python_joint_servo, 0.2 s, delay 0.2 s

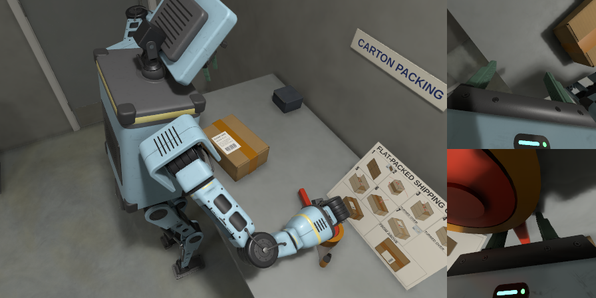R joints 34 58 -25 82 86 -79 105, 443 -430 23, 11 44 -89, -98 21 -1, 56. L joints 112 74 -97 127 94 -80 8, 372 309 229, 15 -15 -98, -70 -71 0, 96. Torso joints 506. Base. Camera -143 -773 1066, 31 57 -76, 89 -46 2
right.servo_j([0.586, 1.007, -0.431, 1.431, 1.505, -1.386, 1.832])
right.gripper.move(0.056)
left.servo_j([1.962, 1.300, -1.687, 2.216, 1.639, -1.398, 0.138])
left.gripper.move(0.096)
torso.move(0.506)
base.move(0.000, 0.000, 0.000)

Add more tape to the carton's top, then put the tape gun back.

right.servo_j([0.592, 1.029, -0.418, 1.458, 1.521, -1.408, 1.851])
left.servo_j([1.963, 1.300, -1.687, 2.217, 1.639, -1.398, 0.138])
